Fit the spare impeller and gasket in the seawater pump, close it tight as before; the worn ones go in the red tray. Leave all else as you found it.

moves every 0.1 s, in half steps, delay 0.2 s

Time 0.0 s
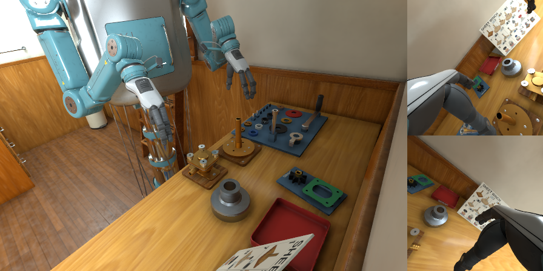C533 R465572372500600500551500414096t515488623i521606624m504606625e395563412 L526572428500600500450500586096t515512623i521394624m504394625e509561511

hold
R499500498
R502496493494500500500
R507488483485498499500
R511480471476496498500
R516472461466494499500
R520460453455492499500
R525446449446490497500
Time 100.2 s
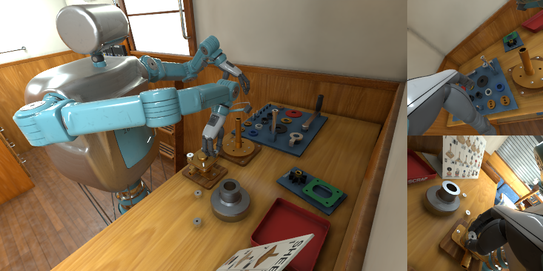C533 R501617402499600500450500413015t516530624i524560625m507560625e469554370 L527591480500600500405500531096t515512623i521394624m504394625e471582540

R500502500502386499500e499500435
R500502500502384499500e494506428
R500500500500386500500
R500500500500386500500
R501502502500386500500e477486409
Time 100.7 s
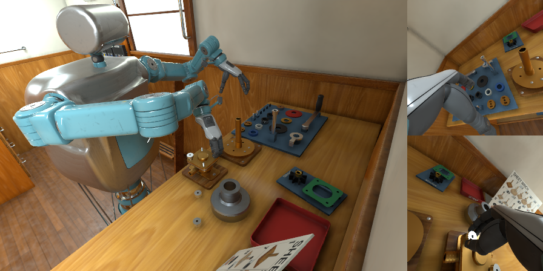C533 R501617402499600500551501414015t516530624i524560625m507560626e468554353 L527591480500600500405500531096t515512623i521394624m504394625e471582541

R500500500502386499500
R500500500503388501500
R498500501501388502500
R498500501500390500500
R498502501501394502500
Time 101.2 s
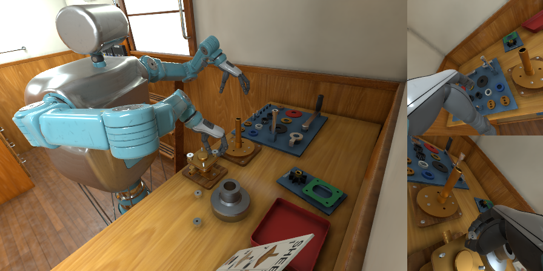C533 R501617402499600499600501501015t516530624i524560625m507561626e459550330 L527591480500600500405500531096t515512623i521394624m504394625e472582540

R498502501501404502500t500522492i498490496m499488495e475470471
R498502501503426501500t500507498i499497499m500496498
R500500500503450501500t500499500i500501500m500501500
R500498500503482501500t500499500i500501500
R500498500500512500500t500498500i500502500m500501500
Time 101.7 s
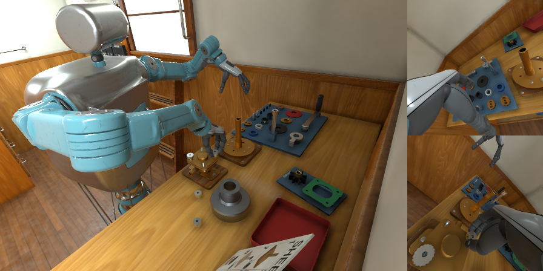C533 R501617402500600499567501574017t515529624i524561625m507562626e454546322 L527591480500600500405500531096t515512623i521394624m504394625e471582541

R498496501500544500500t500498500i500502500m500502500e501518496
R500492500500568500500t500495500i500506500m500507499e507528502
R502492499500586500500t500495500i500506500m500508499e518520521
R503494501500600500500t500497500
R503496501500612500500m500502500
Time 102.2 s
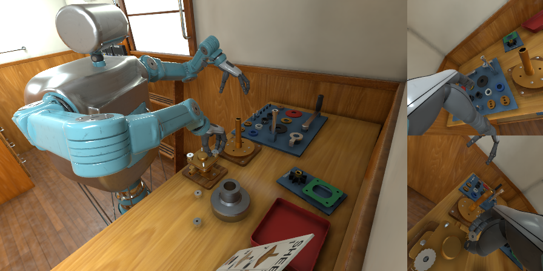C533 R501616402499600499582501557025t515526624i524565625m507566626e454549322 L527591480500600500405500531096t515512623i521394624m504394625e471582540

R502500499499616498500m499499500
R502500499499616498500t500501500
R500500500498616501500
R498500501498616501500e529510596
R497500499498614501500
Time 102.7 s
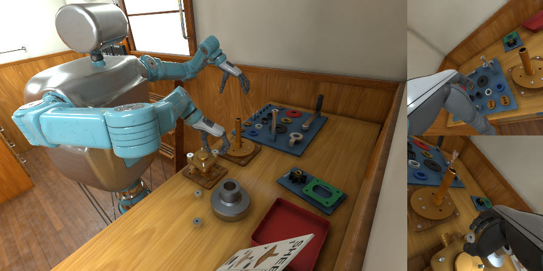C533 R501615402500600501593501462032t515523624i524570625m506571625e464552340 L527591480500600500405500531096t515512623i521394624m504394625e471582540

R499500498498614501500
R498502501500614500500e508508571
R498502501500614500500e501482565
R500498500500614500500e501484557
R500498500500614500500e499494545
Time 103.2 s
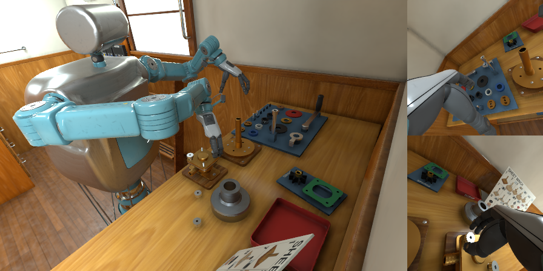C533 R501615402500600501502501400031t515524624i524570625m506570625e469555365 L527591480500600500405500531096t515512623i521394624m504394625e472582540

R500500500500614500500e498502530
R500500500499614498500
R498500501500614500500
R499500498500614500500e502532463
R500500500500614500500
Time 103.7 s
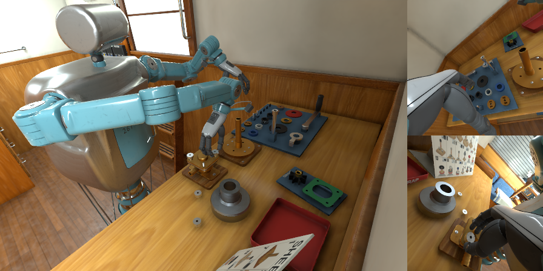C533 R500615402501600500414501450031t515524624i524570625m506570625e469557371 L527591480500600500405500531096t515512623i521394624m504394625e471582540

R500502500500614500500
R500500500500614500500
R500502500500614500500
R500504500502616499500
R500506500502608499500t500504500i500496500m500495500
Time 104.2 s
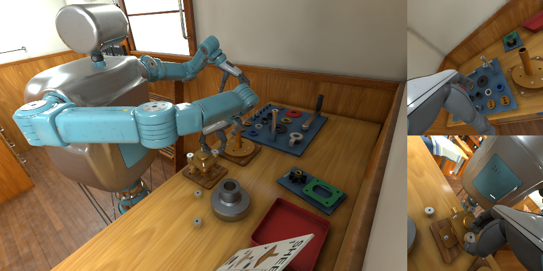C533 R501615402501600499414501551031t515524624i524570625m506570625e467561349 L527591480500600500405500531096t515512623i521394624m504394625e471582540

R498506501503590501500t500505500i500495500
R498506501502564499500i500495500m500495500
R500504500502532499500t500504500i500495500m500495500e486488471
Rt500499500i500495500m500495500
Ri499495500m500495500
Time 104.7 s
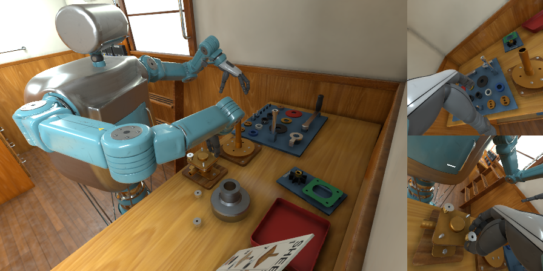C533 R501616402500600500473501596023t515527625i524565625m506566625e460560331 L527591480500600500405500531096t515512623i521394624m504394625e471582540

Rt500501500i499499500m500499500
R499502498500492500500t501514497i499496499m500496498
R499502498500470500500t503526492i498490496m500491495
R500502500498442501500t504533486i498485493m499485492
R498500501498414501500t503531487i497484494
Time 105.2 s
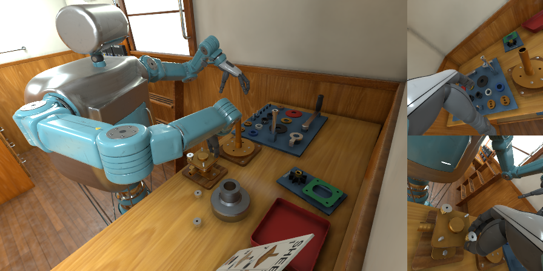C533 R501617402500600500473500596018t515529624i524561626m506562626e461560332 L527591480500600500405500531096t515512623i521394624m504394625e472582540

R498500501500396500500i497484494m500485493
R498500501500388500500
R498500501499386498500
R498500501499384498500
R497500499497384499500
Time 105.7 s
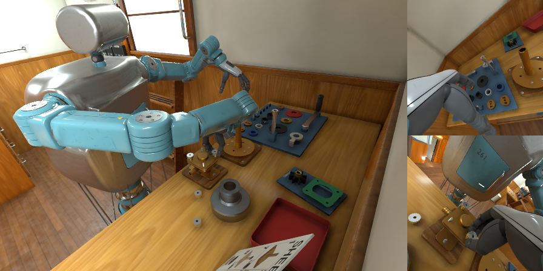C533 R501617402500600501409500542016t516530624i524561625m507561625e469561357 L527591480500600500405500531096t515512623i521394624m504394625e472582540

R499500498497386499500
R500500500498386501500e497470546
R499500498498386501500
R499500498497386499500e501478496
R499500498499386498500e500490470
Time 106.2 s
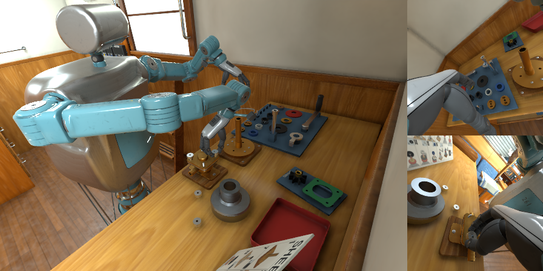C533 R501617402500600501418500442016t516530624i524560625m507561625e469556372 L527591480500600500405500531096t515512623i521394624m504394625e472582540

R501500497500386500500e501496460
R502500499500386500500e500494451
R502500499500386500500e498498439
R500500500502384499500e495502430
R500500500502386499500
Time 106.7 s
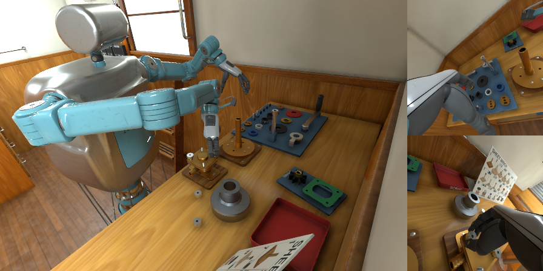C533 R501617402499600500498500400016t516530624i524561625m507561625e469554365 L527591480500600500405500531096t515512623i521394624m504394625e471582540

R500500500500388500500
R501500502500388500500e478486410
R501500502500386500500t501531487
R500500500500386500500
R500500500500388500500
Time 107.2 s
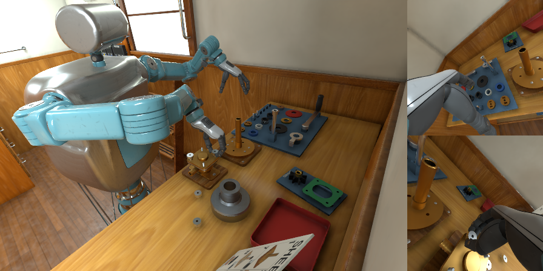C533 R501617402500600500591500458016t516530624i524561625m507561625e464551340 L527591480500600500405500531096t515512623i521394624m504394625e472582540

R498500501501390502500
R498502501501394502500
R498502501501402502500t501524491i498488496m498488495e474476467
R498500501501424502500t500508498i499496499m499496499
R500500500502448499500t501499500i500501500m501500500
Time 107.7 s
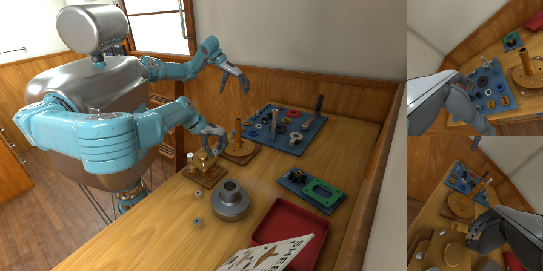C533 R501617402500600499588501547016t515530624i524561625m507561625e455549324 L527591480500600500405500531096t515512623i521394624m504394625e472582540

R500500500502480499500t501498500i500501500m501501500e497490499
R500498500501508502500i500502500m501502500
R499496503499540503500t500498500i500502500e504524501
R500492500498568501500t500495500i500506500m500505499
R502490499499586498500t500494500i500506500m500507499e517524519
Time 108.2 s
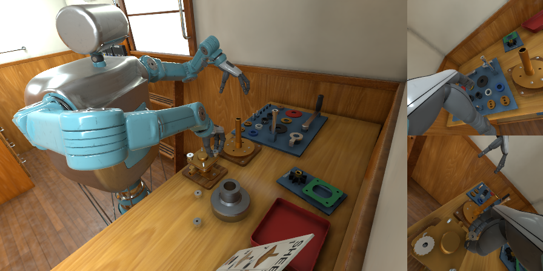C533 R501616402499600499568501573021t516528624i524563626m507564626e454547322 L527591480500600500405500531096t515512623i521394624m504394625e472582540

R503494501499600498500t500497500m499506499e531516542
R503498501500610500500m499502500
R502500499500614500500
R501498497499616498500
R499500498497616499500
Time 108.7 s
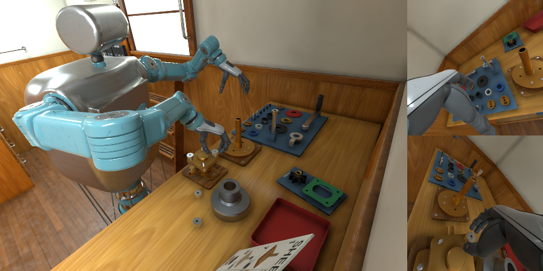C533 R501615402499600500600501506032t516523624i524569626m507571625e460551330 L527591480500600500405500531096t515512623i521394624m504394625e472582540

R500502500498616501500e528508600
R500502500500616500500
R498498501500616500500
R496502499499614503500e508510573
R498502501498614501500e503484569
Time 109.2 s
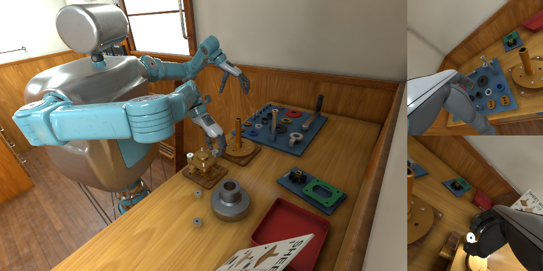C533 R501615402500600501553501415032t516523624i524570626m506570625e468554354 L527591480500600500405500531096t515512623i521394624m504394625e471582540

R500498500497614499500e499480559
R500498500499614498500e499494545
R500500500502614499500e499504528
R500500500502614499500
R500500500500614500500
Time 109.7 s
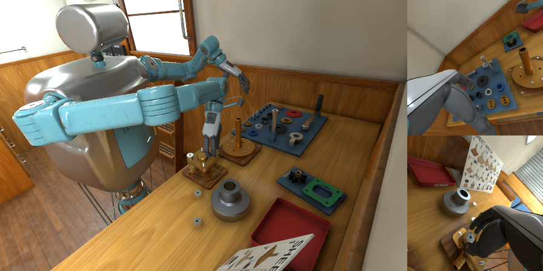C533 R500615402500600500443500418032t516523624i524570626m506570625e469554372 L527591480500600500405500531096t515512623i521394624m504394625e471582540

R500500500500614500500
R500500500500614500500e501526442
R499500498500614500500
R499500498500614500500
R500500500500614500500
